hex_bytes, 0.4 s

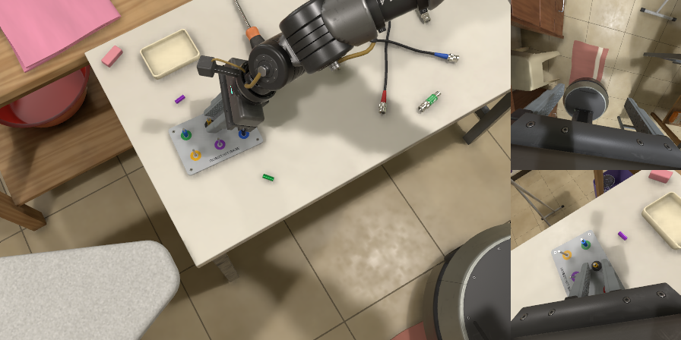R -96 823 359, -57 82 -10, -16 0 99, 22. L 300 724 -232, 0 100 0, -49 0 87, 110. Camera 1671, -2 95 30, 100 2 0

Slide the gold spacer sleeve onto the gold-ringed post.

801802805800800800FF98007FF800800800800000
